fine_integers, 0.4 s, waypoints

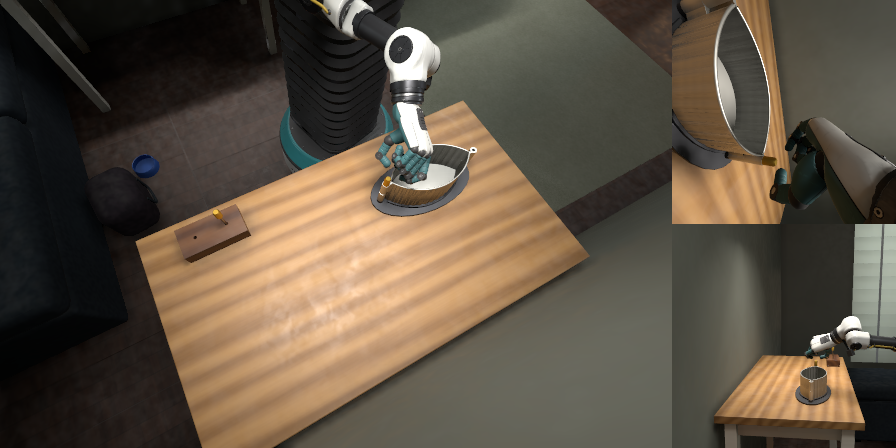R 549 -393 119, 3 -68 -73, 100 1 4, 16, tips 17 25 106, 17 69 108, 6 44 74, -10 41 65, -22 40 58. Base. Camera 702 -712 693, -24 27 -93, 68 74 3
54855,-39251,11920,17779,17661,-6621,1633,1687,2491,10641,1727,6888,10751,635,4361,7396,-983,4090,6453,-2167,3957,5793,0,0,0

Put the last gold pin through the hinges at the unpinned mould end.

54863,-39058,12447,17785,17667,-6637,1641,1680,2483,10641,1642,6915,10772,637,4338,7379,-982,3984,6626,-2088,3959,5916,17,-2,-2
